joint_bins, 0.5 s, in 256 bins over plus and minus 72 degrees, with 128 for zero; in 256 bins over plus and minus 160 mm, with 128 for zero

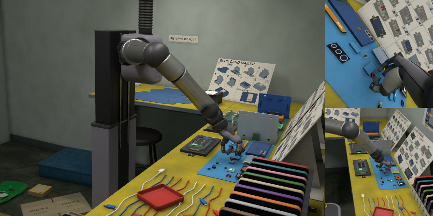R joints 101 45 39 99 36 29 -91, 536 -176 21, 0 0 -100, 99 12 0, 9, tips 14 24 91, 15 55 91, 5 37 62, -8 34 55. Torso joints 808. Base. Camera 831 -1435 515, -42 88 -24, 90 44 4

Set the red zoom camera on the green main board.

127 128 128 127 127 127 129 31 128 128 128 128 128 128 128 128 128 128 128 128 128 128 128 128
